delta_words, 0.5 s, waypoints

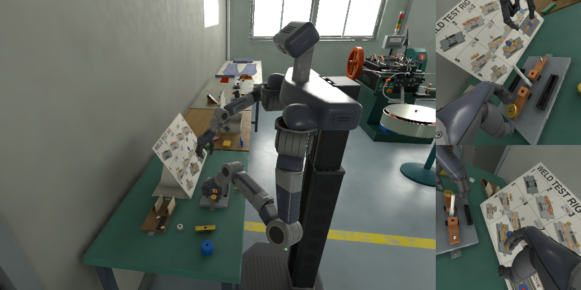R -77 691 1175, 0 100 0, -85 0 -52, 41, tips 15 19 125, 24 75 126, 6 74 125, -10 40 66, -21 39 60. L -34 761 899, 0 100 1, 79 1 -62, 42, tips 7 -21 123, 23 -78 125, 7 -78 125, -10 -40 66, -21 -39 59. Base. Camera 805, -1 47 88, 100 2 0

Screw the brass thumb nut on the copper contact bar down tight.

R right 1 away 1 tipaway 0 open 1t500500500i500500500m500500501r500500500l500500500 L right 2 away 3 ccw 1 close 3t509496500i500504500m499504499r500500499l500500500
